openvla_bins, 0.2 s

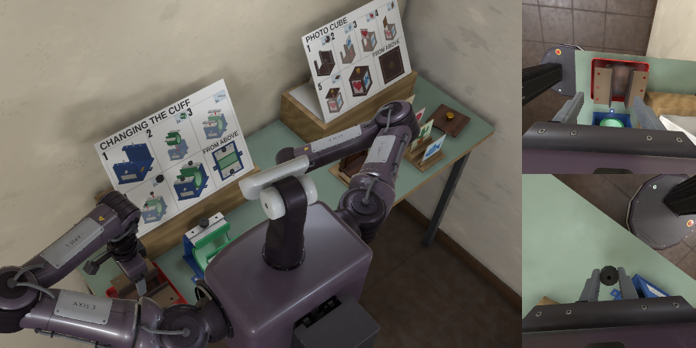R 68 171 1754, -3 64 77, -21 75 -63, 28. L -315 253 1485, -2 64 77, -63 -60 49, 80. Base. Camera 1572, 2 -64 -77

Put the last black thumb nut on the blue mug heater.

118 119 108 130 79 70 46 128 128 128 128 128 128 185 128 128 128
